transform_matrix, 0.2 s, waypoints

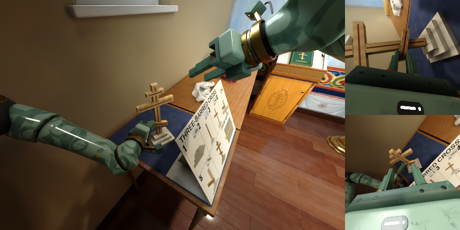R 495 -61 390, 51 58 -63, 44 -81 -39, 46. L 547 110 136, 93 -21 -30, -23 30 -93, 19. Base. Camera 172 3 529, 75 3 -66, 4 -100 0
right matrix: 0.739 0.439 0.511 0.495 0.082 -0.811 0.579 -0.061 0.669 -0.386 -0.635 0.390; gripper: 0.046
left matrix: -0.279 -0.229 0.933 0.547 -0.932 0.297 -0.206 0.110 -0.230 -0.927 -0.296 0.136; gripper: 0.019
base: 0.000 0.000 0.000

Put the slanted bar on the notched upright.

right matrix: 0.735 0.445 0.511 0.495 0.089 -0.811 0.578 -0.061 0.672 -0.379 -0.636 0.390
left matrix: -0.279 -0.230 0.932 0.551 -0.932 0.298 -0.205 0.113 -0.230 -0.927 -0.297 0.136; gripper: 0.009
base: 0.000 0.000 -0.001
